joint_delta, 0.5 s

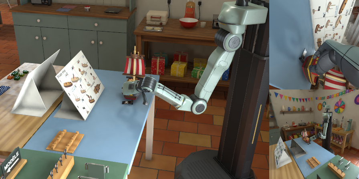R joints 3 16 110 -56 -96 -12, 545 -231 75, -40 -66 -64, 85 -52 0, 17, tips 20 31 149, 20 82 150, 8 53 90, -13 48 79. Torso joints 494. Base. Camera 1113 1352 963, -31 -84 -45, -94 34 1

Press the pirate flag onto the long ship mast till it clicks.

R504492497507509510500t500500500i500500500m499500500r500500500 B500500500
